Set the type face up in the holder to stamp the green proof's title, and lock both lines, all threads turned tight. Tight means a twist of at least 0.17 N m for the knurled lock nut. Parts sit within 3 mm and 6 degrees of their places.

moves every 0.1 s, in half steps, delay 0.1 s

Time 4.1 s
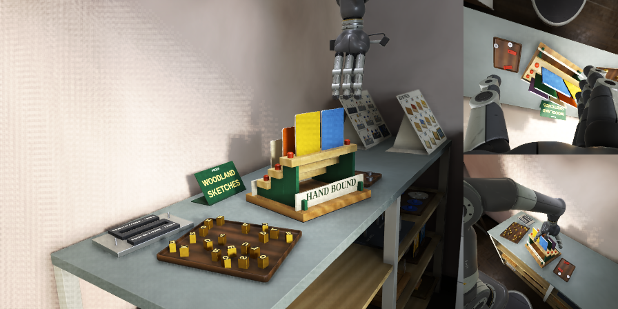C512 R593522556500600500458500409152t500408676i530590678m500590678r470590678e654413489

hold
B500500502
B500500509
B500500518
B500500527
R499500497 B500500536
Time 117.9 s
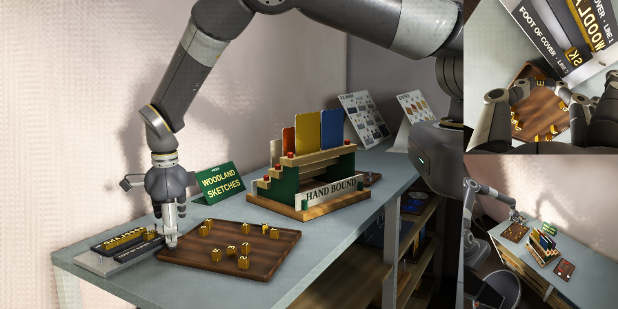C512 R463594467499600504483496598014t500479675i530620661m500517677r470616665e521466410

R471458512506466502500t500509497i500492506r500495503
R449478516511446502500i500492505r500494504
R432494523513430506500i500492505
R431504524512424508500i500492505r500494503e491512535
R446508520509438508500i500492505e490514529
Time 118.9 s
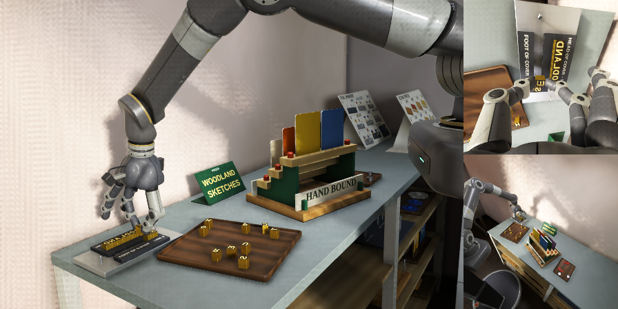C512 R444589474487599511422483561014t500479675i530597675m500517678r470599674e520466420

hold
hold
hold
R502504501504498505500
R503510499506496509500
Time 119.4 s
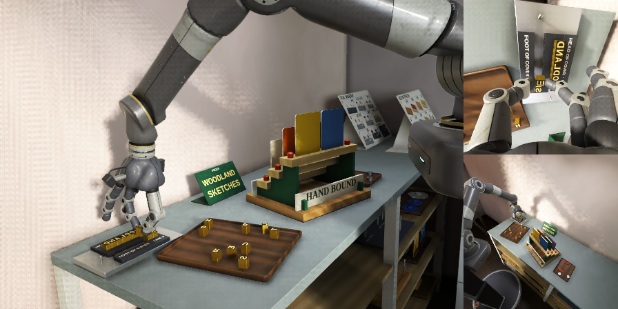C512 R444590474485598512422481560014t500479675i530595676m500517678r470596676e521465419

R504514498
R503514502
R502514504
R502510501
R501506498498500499500
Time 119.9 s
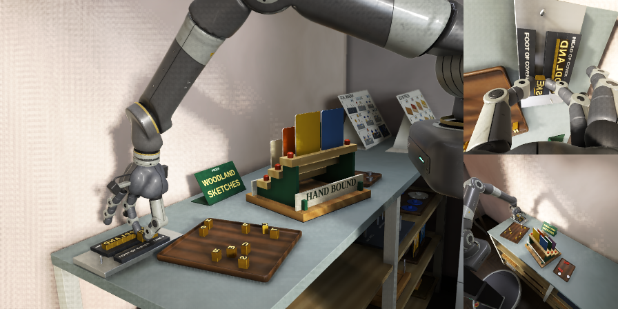C512 R444593474482598513422478559014t500479675i530595676m500517678r470596676e520466419

R503504499497500498500
R501504503493500493500
R498504506490500489500t500507498m500489496r500499500
R497502508490500486500t500502500m500496499
R498502506490500489500t500499500m500501500r500501500
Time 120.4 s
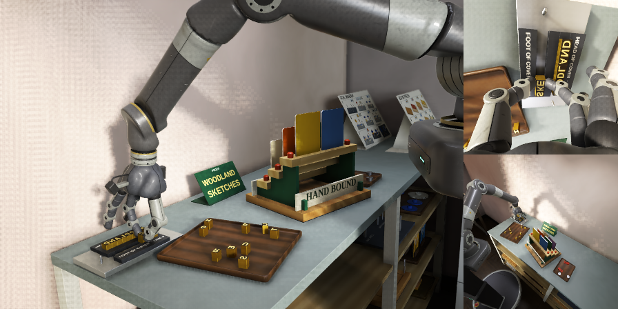C512 R444594474489599507421487560014t500480675i530595676m500517678r470595676e519469422

R499502504t500498500m500502500r500501500
R499500502498500499500
R500500500
Rt500499500
hold
